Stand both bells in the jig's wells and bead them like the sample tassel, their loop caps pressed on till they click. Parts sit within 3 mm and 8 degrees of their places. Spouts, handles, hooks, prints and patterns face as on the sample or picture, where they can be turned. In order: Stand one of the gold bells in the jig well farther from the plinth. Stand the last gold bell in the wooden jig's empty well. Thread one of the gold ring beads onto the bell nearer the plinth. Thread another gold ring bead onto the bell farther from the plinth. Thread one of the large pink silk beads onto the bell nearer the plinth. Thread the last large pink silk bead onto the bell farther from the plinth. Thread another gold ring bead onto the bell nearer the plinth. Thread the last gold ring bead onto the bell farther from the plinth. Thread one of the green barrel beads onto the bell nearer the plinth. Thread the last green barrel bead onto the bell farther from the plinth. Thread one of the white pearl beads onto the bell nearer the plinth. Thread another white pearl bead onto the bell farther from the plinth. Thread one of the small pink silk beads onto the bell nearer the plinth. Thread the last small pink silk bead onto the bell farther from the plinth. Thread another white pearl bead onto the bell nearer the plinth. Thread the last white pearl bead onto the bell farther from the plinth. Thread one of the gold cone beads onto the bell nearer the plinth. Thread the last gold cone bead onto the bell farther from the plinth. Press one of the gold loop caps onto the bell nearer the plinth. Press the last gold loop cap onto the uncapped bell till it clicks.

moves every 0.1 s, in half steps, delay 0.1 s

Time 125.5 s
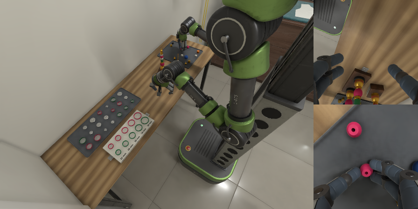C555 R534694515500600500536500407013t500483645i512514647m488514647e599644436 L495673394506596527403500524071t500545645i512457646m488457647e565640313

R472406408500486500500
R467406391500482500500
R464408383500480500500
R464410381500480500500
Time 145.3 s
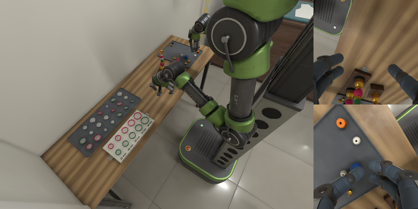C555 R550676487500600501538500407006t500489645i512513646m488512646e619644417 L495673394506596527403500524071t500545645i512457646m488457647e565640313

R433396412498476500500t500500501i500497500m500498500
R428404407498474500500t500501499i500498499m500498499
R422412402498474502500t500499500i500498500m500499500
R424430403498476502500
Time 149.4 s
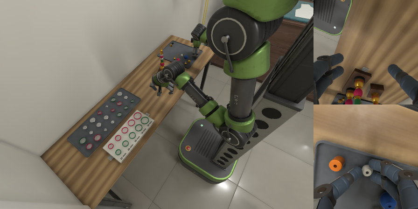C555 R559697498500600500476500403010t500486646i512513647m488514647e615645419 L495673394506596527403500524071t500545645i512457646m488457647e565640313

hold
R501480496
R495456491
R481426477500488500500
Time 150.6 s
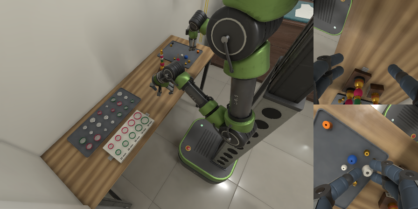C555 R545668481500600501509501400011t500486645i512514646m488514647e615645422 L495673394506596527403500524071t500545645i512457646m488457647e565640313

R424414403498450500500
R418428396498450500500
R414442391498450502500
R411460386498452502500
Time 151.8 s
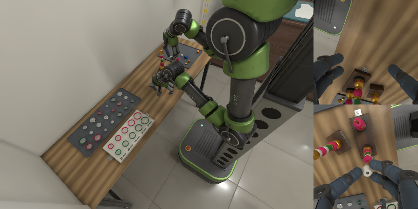C555 R508649437500600500571500430011t500486645i512514646m488514647e590643426 L495673394506596527403500524071t500545645i512457646m488457647e565640313

hold
hold
hold
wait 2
R504500501
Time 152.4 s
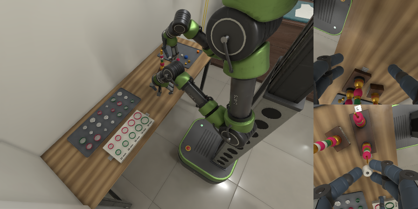C555 R507649436500600500572500431011t500486645i512514646m488514647e590643426 L495673394506596527403500524071t500545645i512457646m488457647e565640313

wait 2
R504514501
R504528501
R506536501
R504536501
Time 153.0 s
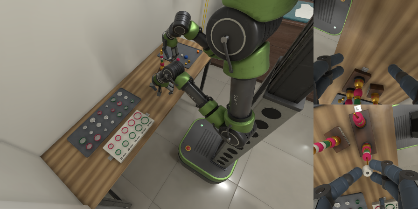C555 R508652436500600500572500431011t500486645i512514646m488514647e591644426 L495673394506596527403500524071t500545645i512457646m488457647e565640313

R504540501
R502546498
R502550498
R502548498t500501500
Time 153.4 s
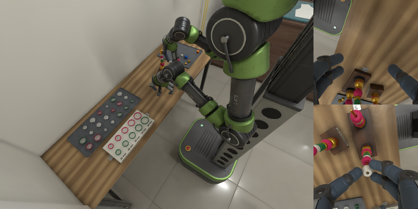C555 R508658436500600500572500430011t500486645i512514646m488514647e595644426 L495673394506596527403500524071t500545645i512457646m488457647e565640313

R502536498m500499500
R502522500t500499500i500501500m500501500
Rt500498500i500503500m500503500
Rt500496500i500504500m500504500
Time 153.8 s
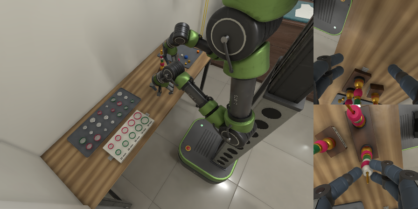C555 R508663436500600500572500431012t500485645i512514647m488515647e598645426 L495673394506596527403500524071t500545645i512457646m488457647e565640313

Ri500504500m500504500
Rt500497500
Rt500498500
hold
R502496498t500499500
R502480498
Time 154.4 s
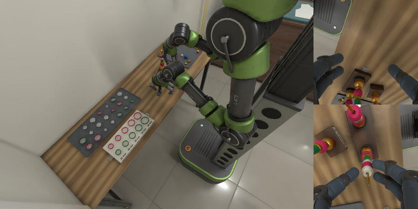C555 R508664436500600500572500431021t500481645i512519647m488519647e598645426 L495673394506596527403500524071t500545645i512457646m488457647e565640313

R504458501
R508434513500504500500
R514420529500510500500
R524432554500524500500
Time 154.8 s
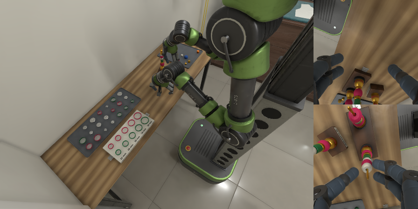C555 R508659436500600500572500430021t500480645i512519647m488519647e596644426 L495673394506596527403500524071t500545645i512457646m488457647e565640313

R532454576500536500500
R539478595502544500500
R544492604502548500500
R546506607502550500500
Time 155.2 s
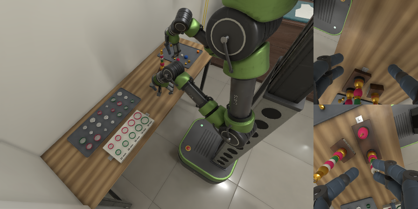C555 R512651446500600499560500420021t500480645i512519647m488519647e593644427 L495673394506596527403500524071t500545645i512457646m488457647e565640313

R546516607500552500500
R545530600500552498500
R541540596500550498500
R538550589502550498500
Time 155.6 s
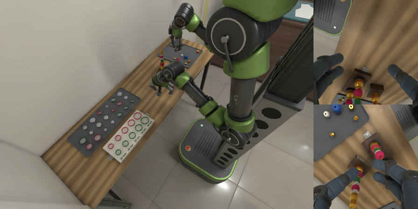C555 R518653462500600499537500407021t500480645i512519647m488519647e595644429 L495673394506596527403500524071t500545645i512457646m488457647e565640313

R535556583502550500500
R534566576502550500500
R533572574502550500500
R531580572502550500500
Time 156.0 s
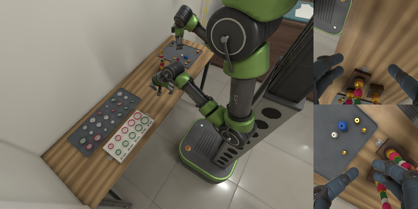C555 R524661476500600500511500401021t500480645i512519647m488519647e597644431 L495673394506596527403500524071t500545645i512457646m488457647e565640313

R531584572502550500500
R531588572502550500500
R531588572500552500500
R531588570500550500500
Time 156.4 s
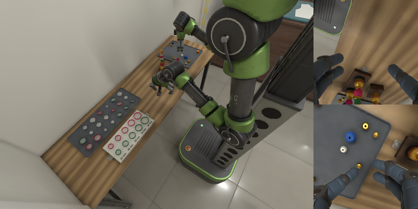C555 R528674487500600500484500401022t500480645i512519647m488519647e598644431 L495673394506596527403500524071t500545645i512457646m488457647e565640313

R530582568500548500500
R525570557502540500500
R519554544502532500500
R512532526
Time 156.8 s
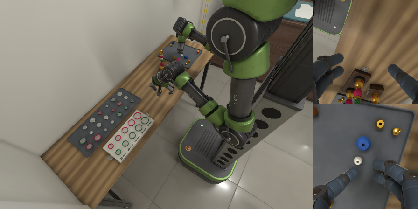C555 R533687497500600499460499408022t500480645i512519647m488519647e596644434 L495673394506596527403500524071t500545645i512457646m488457647e565640313

hold
hold
hold
hold
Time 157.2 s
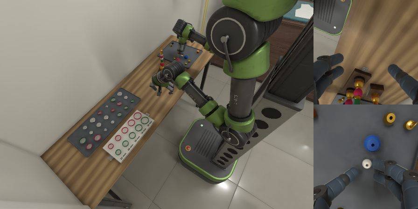C555 R534691501500600500452500412022t500480645i512519647m488519647e595644435 L495673394506596527403500524071t500545645i512457646m488457647e565640313

hold
hold
R500500498
hold
hold
R500498498
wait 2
R502512498
R502524498
R502536498
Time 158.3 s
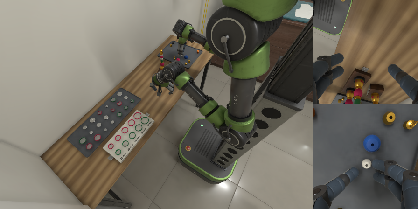C555 R534692501500600500452500412022t500480645i512519647m488519647e595644435 L495673394506596527403500524071t500545645i512457646m488457647e565640313

R502536500t500504500i500496500m500496500
R502526500t500505500i500495500m500495500
R502516500t500505500i500495500m500495500
Rt500505500i500495500m500495500
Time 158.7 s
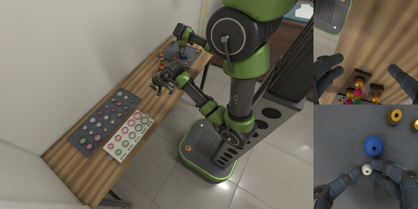C555 R534697501500600500452500412015t500484645i512515647m488516647e595644435 L495673394506596527403500524071t500545645i512457646m488457647e565640313

R500502498t500505500i500495500m500495500
Rt500502499i500499499m500498499
Ri500499499
hold
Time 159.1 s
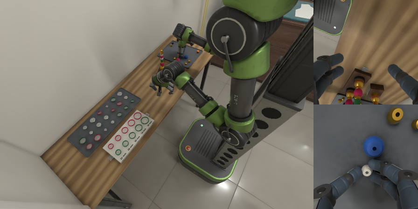C555 R534697501500600500452500412010t500486646i512513647m488513647e596644435 L495673394506596527403500524071t500545645i512457646m488457647e565640313

hold
R501478496
R500456490
R496434477500488500500
R492424462500474500500
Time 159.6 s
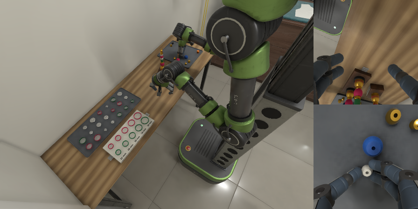C555 R534695500500600500452500412010t500486645i512513646m488513646e596644435 L495673394506596527403500524071t500545645i512457646m488457647e565640313

R488420447500460500500
R486420437500452500500
R483420430500448500500
R481422426500448500500
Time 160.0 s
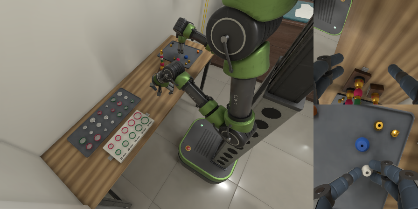C555 R532684494500600500467500405010t500486645i512513646m488513646e598644432 L495673394506596527403500524071t500545645i512457646m488457647e565640313

R481422426500448500500
R482424424500448500500
R481424426500446500500
R481424426500446500500
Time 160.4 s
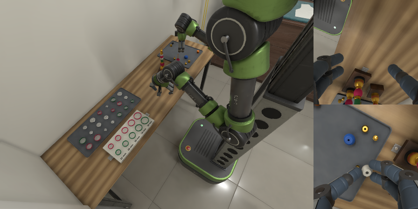C555 R529672483500600500495500400010t500486645i512513646m488513646e601645430 L495673394506596527403500524071t500545645i512457646m488457647e565640313

R483428428498446500500
R485432431498446500500
R486438437498448500500
R485442439500448500500
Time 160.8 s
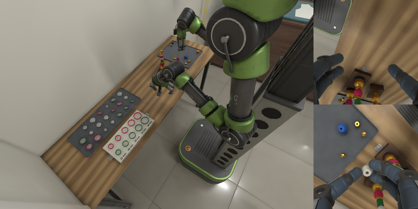C555 R526661472500600500523500403010t500486645i512513646m488513646e601645429 L495673394506596527403500524071t500545645i512457646m488457647e565640313

R483444430500452500500
R480444420500456500500
R482458424500464500500
R486474437498470500500
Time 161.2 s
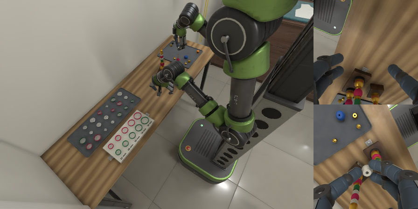C555 R523652462500600501548500412010t500486645i512513646m488513646e600645428 L495673394506596527403500524071t500545645i512457646m488457647e565640313

R492490460
R497496479
R499498492
hold
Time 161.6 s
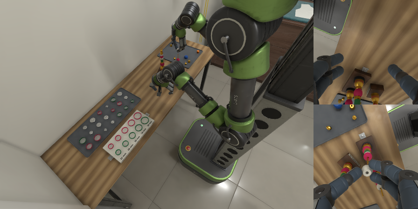C555 R521649454501600500558500419010t500486645i512513646m488513646e599645428 L495673394506596527403500524071t500545645i512457646m488457647e565640313

hold
R502514498
R504526499500498502500
R504534499
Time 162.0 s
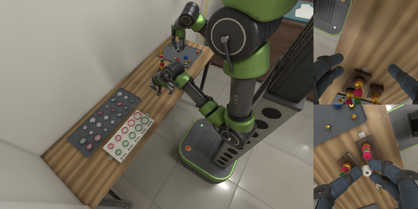C555 R521650454501600500559499419010t500486645i512513646m488513646e599645428 L495673394506596527403500524071t500545645i512457646m488457647e565640313

R504534499
R502540498
R502548498
R500552498
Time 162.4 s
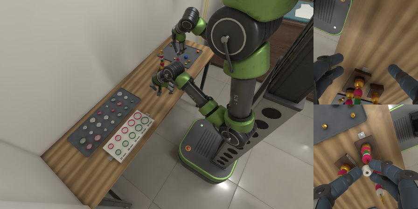C555 R521656454500600500559500420010t500486645i512513646m488513646e603645427 L495673394506596527403500524071t500545645i512457646m488457647e565640313

R500548498t500501500m500499500
R502536498i500499500m500499500
R502522500t500499500i500501500m500501500
Rt500498500i500502500m500502500
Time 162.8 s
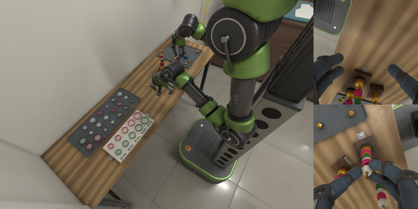C555 R521663453500600500560500420011t500485645i512513647m488514647e607645426 L495673394506596527403500524071t500545645i512457646m488457647e565640313

Rt500496500i500504500m500504500
Rt500496500i500505500m500505500
hold
R502498498t500498500i500503500
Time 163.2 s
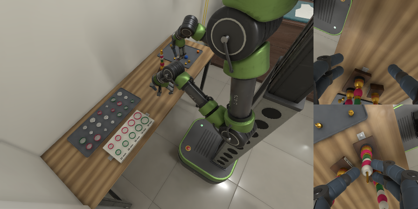C555 R521664454500600500559500420019t500481645i512517647m488518646e608645426 L495673394506596527403500524071t500545645i512457646m488457647e565640313

hold
Rt500498500m500501500
Rt500491503i500508503m500508503
Rt500474505i500526505m500526505
Rt500459503i500543502m500543502
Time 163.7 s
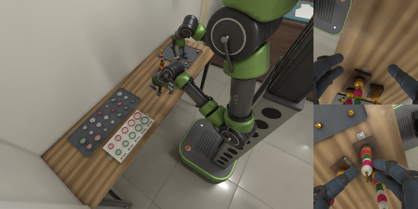C555 R521663453500600500559500420030t500475647i512523648m488523648e608645426 L495673394506596527403500524071t500545645i512457646m488457647e565640313

Rt500458498i500544498m500543498
Rt500467495i500533495m500533495
hold
Rt500492498
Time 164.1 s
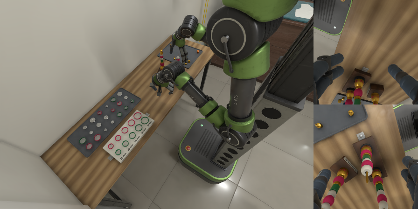C555 R521663453500600500559500420123t500429647i512570648m488570648e608645426 L495673394506596527403500524071t500545645i512457646m488457647e565640313

Ri500502499
R502496500t500504500i500496500m500496500
R502478500t500512500i500488500m500488500
R501456504502502500500
R500428526502504500500t500510499i500490499m500490499
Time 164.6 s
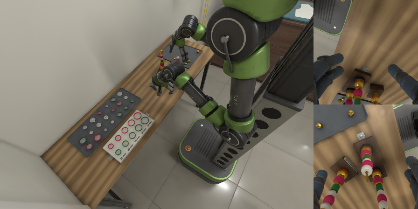C555 R521663454500600500560500420122t500430646i512569647m488569647e607645426 L495673394506596527403500524071t500545645i512457646m488457647e565640313

R497416554502508500500t500510499i500490499m500490499
R494436590500510500500t500511500i500489500m500489500
R491474616500512500500t500512500i500488500m500488500
R491516630500514500500t500512499i500488498m500488498
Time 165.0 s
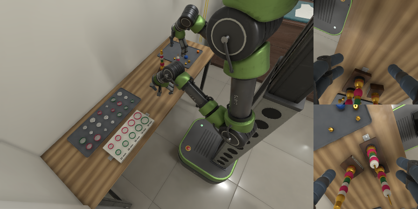C555 R520652460499600500557501418094t500443645i512555647m488555647e600645428 L495673394506596527403500524071t500545645i512457646m488457647e565640313

R491546634500518500500t500511495i500488494m500488494
R493564633502518500500t500512490i500487489m500487489
R493572631502518500500t500513485i500487486m500487486
R492576628502516500500t500512488i500489489m500489489
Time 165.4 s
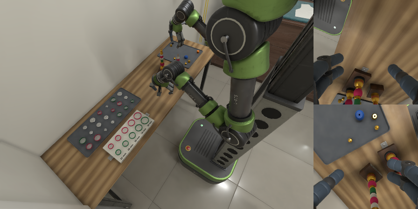C555 R519656480500600499550499413064t500458641i512539641m488539641e594644433 L495673394506596527403500524071t500545645i512457646m488457647e565640313

R492580628502516500500t500511493i500490494m500490494
R490580628502516500500t500510497i500491498m500491498
R492582626502516500500t500506500i500495500m500495500
R492580626502516500500t500505500i500495500m500495500
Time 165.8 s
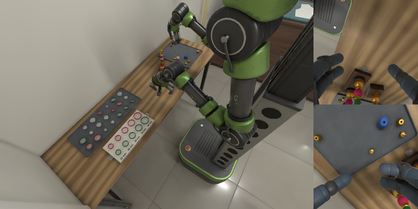C555 R517668500500600499542499409036t500472630i512526631m488526631e591643438 L495673394506596527403500524071t500545645i512457646m488457647e565640313

R492580626502516500500i500499500m500499500
R490580624502516502500t500503498i500497499m500497499
R491578620502516502500t500503500i500497500m500497500
R492566602502514502500t500503498i500497499m500497499
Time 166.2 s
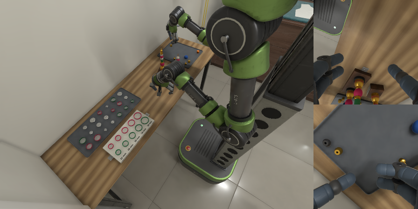C555 R516681519501600499534499406028t500477629i512522630m488522630e585640447 L495673394506596527403500524071t500545645i512457646m488457647e565640313

R496550578502510500500t500507497i500495498m500495498
R496530548t500501500i500499500m500499500
Rt500499502
hold
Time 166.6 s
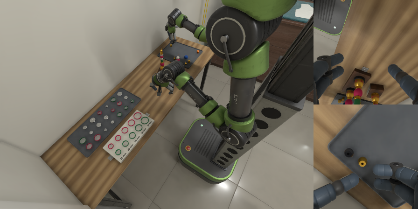C555 R515690533500600499528499404018t500482627i512518629m488518629e580636455 L495673395506596527403500524071t500545645i512457646m488457647e565640313

Ri500501501m500501501
hold
hold
R500518498
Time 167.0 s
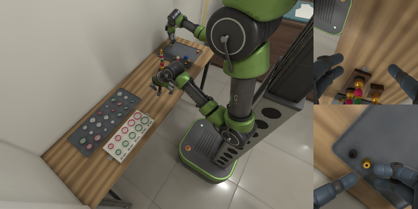C555 R514691534500600500528500404022t500480630i512519631m488519631e579636456 L495673394506596527403500524071t500545645i512457646m488457647e565640313

R500534500
R502552500
R502556500
R502550500
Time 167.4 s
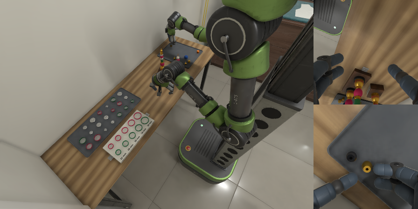C555 R514696535500600500528500404022t500480630i512519631m488519631e579636456 L495673394506596527403500524071t500545645i512457646m488457647e565640313

R500540498
R500524498
hold
hold
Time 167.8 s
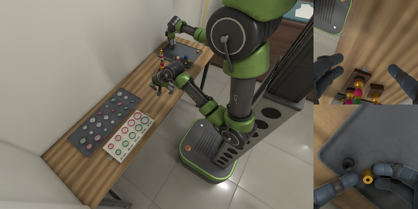C555 R514702535500600500528500404022t500480629i512519631m488519631e579635456 L495673394506596527403500524071t500545645i512457646m488457647e565640313

Rt500504500i500496500m500496500
Ri500495500m500495500
Rt500505500i500495500m500495500
Rt500504501i500495500m500495500
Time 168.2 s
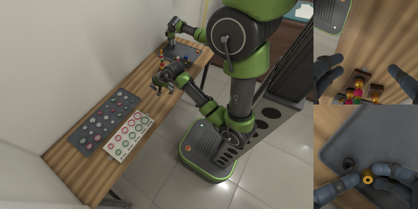C555 R514702535500600500528500404015t500483629i512516631m488516631e579635456 L495673394506596527403500524071t500545645i512457646m488457647e565640313

Rt500504501i500495500m500495500
Rt500500499i500499499m500499499
Rt500500499
hold
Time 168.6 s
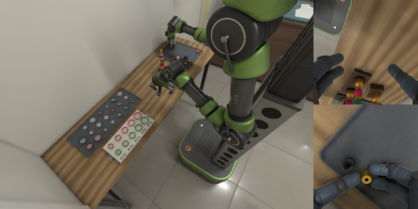C555 R514702535500600500528500404012t500484629i512513631m488514631e579635456 L495673394506596527403500524071t500545645i512457646m488457647e565640313

hold
hold
R503494496
R503484496
R502464488
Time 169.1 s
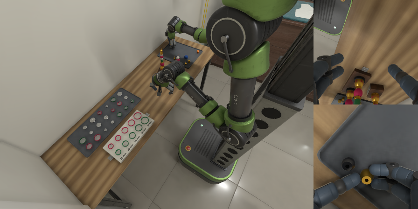C555 R514702535500600500528500404013t500484629i512514630m488514630e579635456 L495673394506596527403500524071t500545645i512457646m488457647e565640313

R500442474500498500500
R497426443502492500500
R496420412500486500500
R493418390500482500500
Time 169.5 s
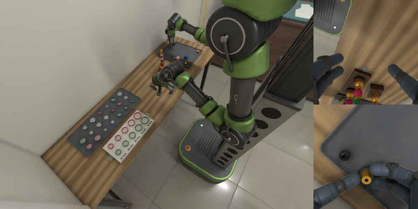C555 R514694530500600501530501405013t500484629i512514630m488514630e580637454 L495673394506596527403500524071t500545645i512457646m488457647e565640313

R494420375500480500500
R494420371500480500500
R495422369498480500500
R495422369498480500500
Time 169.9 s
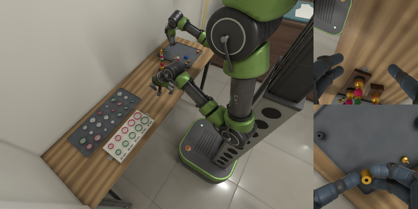C555 R513682512500600501539501408013t500484629i512514630m488514630e586641444 L495673394506596527403500524071t500545645i512457646m488457647e565640313

R493422369498480500500
R493422369498480500500
R493422369498480500500
R493424367498480500500
